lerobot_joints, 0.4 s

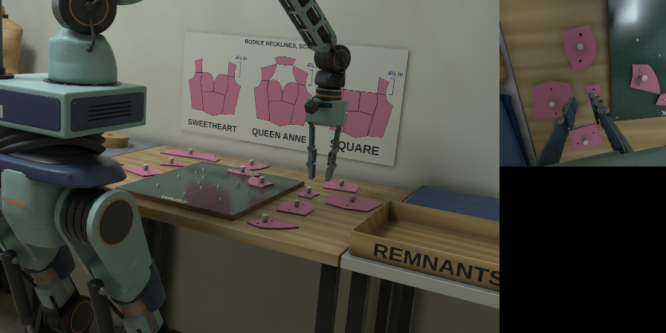R joints 36 59 3 78 -5 43 -40, 520 -326 73, -1 0 -100, -16 99 0, 30. Torso joints 394. Base. Camera -860 -853 417, 86 45 -23, 48 -87 7
{"j1.pos": 35.6, "j2.pos": 59.0, "j3.pos": 3.4, "j4.pos": 78.0, "j5.pos": -4.7, "j6.pos": 43.4, "j7.pos": -39.7, "grip.pos": 22, "t1.pos": 394.0, "forward.pos": 0.0, "left.pos": 0.0, "turn_left.pos": 0.0}

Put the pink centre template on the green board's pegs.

{"j1.pos": 40.6, "j2.pos": 68.8, "j3.pos": 4.1, "j4.pos": 58.0, "j5.pos": -5.0, "j6.pos": 53.3, "j7.pos": -46.1, "grip.pos": 22, "t1.pos": 394.0, "forward.pos": -0.1, "left.pos": 0.1, "turn_left.pos": 0.0}
